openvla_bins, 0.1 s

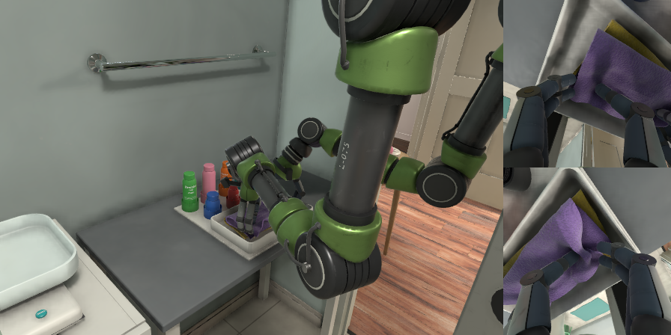R 95 109 1069, -3 91 41, 99 -4 15, 27, tips 0 -21 143, 12 22 145, -12 24 145. L -4 153 962, -6 92 40, 33 -36 87, 28, tips 0 21 143, 12 -24 145, -12 -25 145. Base. Camera 581, 5 -91 -41

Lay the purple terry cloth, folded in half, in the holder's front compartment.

129 120 125 128 128 128 45 128 128 128 128 128 128 128 128 128 128 121 125 128 128 128 46 128 128 129 128 128 128 128 128 128 128 128 128
